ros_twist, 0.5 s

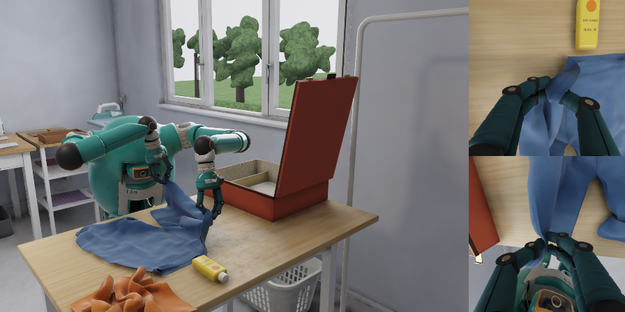R 321 52 152, -7 23 -97, 26 -94 -24, 0, tips 0 -10 146, 12 6 147, -12 5 147. L 645 121 109, 26 -2 -97, 16 -98 6, 0, tips 0 10 145, 12 -1 145, -12 -2 146. Base. Camera 1777 -336 624, -87 42 -25, 44 90 -1

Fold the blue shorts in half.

right_twist: {linear: {x: 0.000, y: 0.000, z: 0.000}, angular: {x: 0.00, y: 0.00, z: 0.00}}
right_gripper: {position: 0.000}
right_thumb: {thumb_x: 0.000, thumb_y: 0.000, thumb_z: 0.000}
right_index: {index_x: 0.000, index_y: 0.000, index_z: 0.000}
right_middle: {middle_x: 0.000, middle_y: 0.000, middle_z: 0.000}
left_twist: {linear: {x: 0.001, y: 0.001, z: 0.000}, angular: {x: 0.00, y: 0.00, z: 0.02}}
left_gripper: {position: 0.000}
left_thumb: {thumb_x: 0.000, thumb_y: 0.000, thumb_z: 0.000}
left_index: {index_x: 0.000, index_y: 0.000, index_z: 0.000}
left_middle: {middle_x: 0.000, middle_y: 0.000, middle_z: 0.000}
cmd_vel: {linear: {x: 0.027, y: -0.097}, angular: {z: 0.000}}
